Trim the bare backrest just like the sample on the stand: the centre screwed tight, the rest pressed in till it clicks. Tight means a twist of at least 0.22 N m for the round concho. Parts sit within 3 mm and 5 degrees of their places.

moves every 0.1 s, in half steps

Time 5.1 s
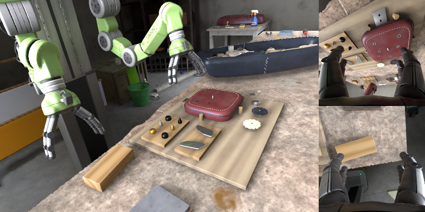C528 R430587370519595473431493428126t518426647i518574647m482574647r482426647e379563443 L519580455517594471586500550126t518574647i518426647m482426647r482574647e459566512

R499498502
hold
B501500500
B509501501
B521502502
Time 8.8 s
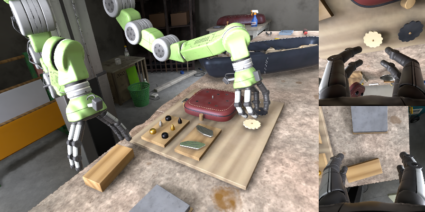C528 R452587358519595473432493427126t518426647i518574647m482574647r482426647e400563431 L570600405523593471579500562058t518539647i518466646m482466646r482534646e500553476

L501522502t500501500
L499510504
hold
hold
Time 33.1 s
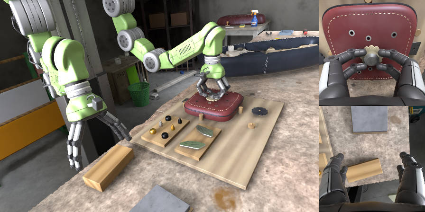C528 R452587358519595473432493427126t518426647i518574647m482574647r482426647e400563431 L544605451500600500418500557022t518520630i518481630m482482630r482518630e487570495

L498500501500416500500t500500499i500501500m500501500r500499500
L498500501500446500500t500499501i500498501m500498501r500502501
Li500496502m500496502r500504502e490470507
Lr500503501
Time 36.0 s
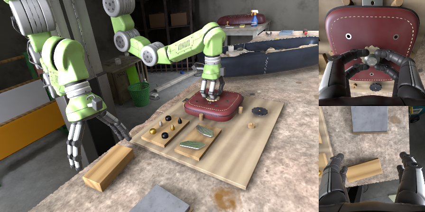C528 R452587358519595473432493427126t518426647i518574647m482574647r482426647e400563431 L544605451500600500561500580010t519513630i518487630m482487630r482513630e485563496

L499498502500606500500
L499496502500608500500
L499496502500608500500
L499498502499608498500
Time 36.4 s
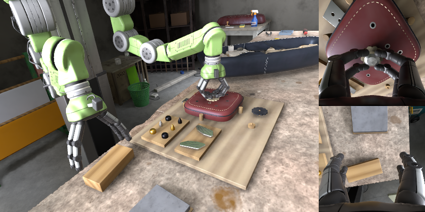C528 R452587358519595473432493427126t518426647i518574647m482574647r482426647e400563431 L544605451500600500600500503010t519513630i518487630m482487630r482513630e484559497

L499498502499608498500
L499496502500608500500
L498498501500606500500
L498498501500606500500
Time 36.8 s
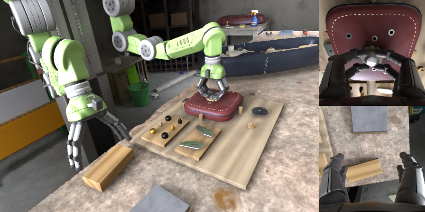C528 R452587358519595473432493427126t518426647i518574647m482574647r482426647e400563431 L544605451500600500572500430010t519513630i518487630m482487630r482513630e483556497

L498498501500608500500
L498498501500608500500
L498496501500608500500
L498496501500606500500t500496498i500510494
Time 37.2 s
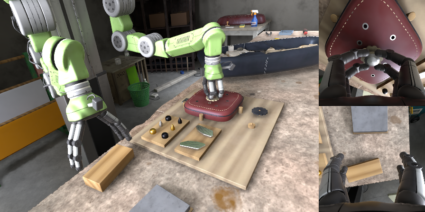C528 R452587358519595473432493427126t518426647i518574647m482574647r482426647e400563431 L544605451500600500500500400010t519513630i518487630m482487630r482513630e483552497

L498496501500606500500
L498498501500608500500
L498498501500608500500
L498496501498600501500
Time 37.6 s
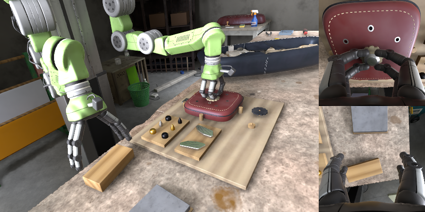C528 R452587358519595473432493427126t518426647i518574647m482574647r482426647e400563431 L544605451500600501428501430010t519513630i518487630m482487630r482513630e483549498

Re501502498 L498496501500562500500e499478502
L498496501500522500500
hold
hold
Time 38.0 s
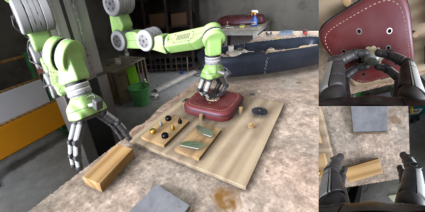C528 R452587358519595473432493427126t518426647i518574647m482574647r482426647e400563431 L544605451500600500412500453010t519513630i518487630m482487630r482513630e483546498

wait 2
Lt500498499i500506497m500505498r500495498
Lt500499500i500501500m500501500r500499500
Lt500501500i500499500m500499500r500501500
Lt500502500i500498500m500498500r500502500
Lt500503499i500498499m500498499r500502499
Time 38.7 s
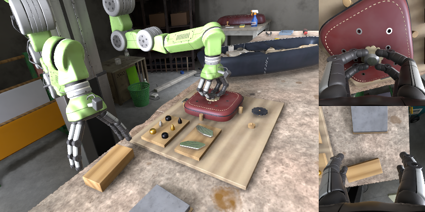C528 R452587358519595473432493427126t518426647i518574647m482574647r482426647e400563431 L544605451500600500412500453014t519515630i518485631m482485631r482515631e483546498

Lt500503499i500497499m500498499r500503499
Lt500503499m500497499r500503499
Lt500502500i500498500r500503500
L497500503r500501500
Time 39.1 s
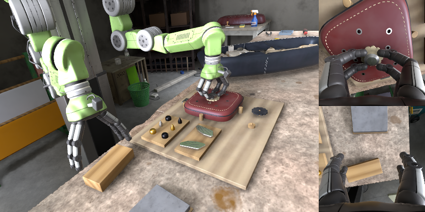C528 R452587358519595473432493427126t518426647i518574647m482574647r482426647e400563431 L544605451500600500412500453020t519518629i518482630m482482630r482518630e483546498

hold
L499500502500476500500t500500501m500500501r500500501
L501498502500434500500
L499498502500404500500
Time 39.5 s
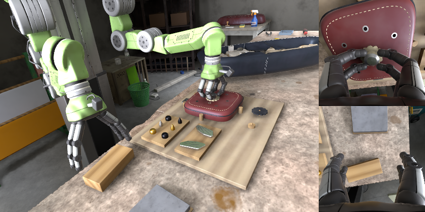C528 R452587358519595473432493427126t518426647i518574647m482574647r482426647e400563431 L544605451500600500431500427020t519518630i518482630m482482630r482519630e483547498

L498498501499396498500
L498500501499396498500i500499501
L499500502500392500500
L499500502500392500500
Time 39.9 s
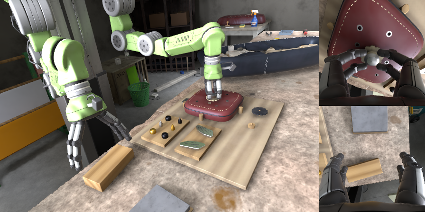C528 R452587358519595473432493427126t518426647i518574647m482574647r482426647e400563431 L544605451500600500503500400021t519518630i518482631m482482631r482519631e483551498

L499500502500394500500
L498498501500394500500
L498498501500394500500
L498498501500394500500
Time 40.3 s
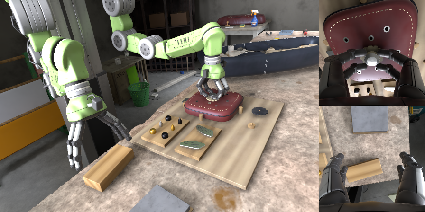C528 R452587358519595473432493427126t518426647i518574647m482574647r482426647e400563431 L544605451500600500566500425021t519518630i518481631m482482631r482519631e483555497

L499498502500394500500
L499498502500394500500
L501500502500394500500
L500500500500396500500
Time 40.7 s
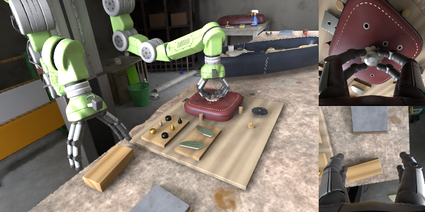C528 R452587358519595473432493427126t518426647i518574647m482574647r482426647e400563431 L544605451500600500600500504021t519518630i518481631m482482631r482519631e484559497

L498498501500394500500
L498498501500394500500
L499500502500394500500
L499498502500394500500
